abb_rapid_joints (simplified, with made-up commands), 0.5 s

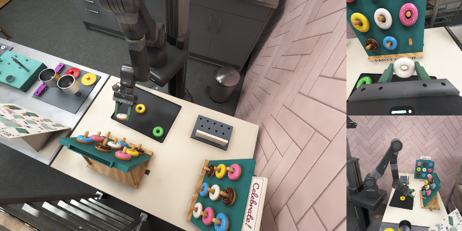R joints -29 42 129 8 -46 3, 481 130 112, 77 30 -57, 32 -94 -7, 57. Torso joints 531. Base. Camera 597 552 888, -32 -26 -91, -60 80 -1
MoveAbsJ [-28.6,42.0,128.9,8.1,-46.4,3.2], v10, fine, tool0;
g_MoveTo 56.8;
Set_torso [530.7];
Set_base [0.0,0.0,0.0];

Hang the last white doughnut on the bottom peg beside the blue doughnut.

MoveAbsJ [-26.1,51.1,121.4,11.0,-62.8,-1.7], v150, fine, tool0;
g_MoveTo 53.1;
Set_base [0.1,0.0,0.0];
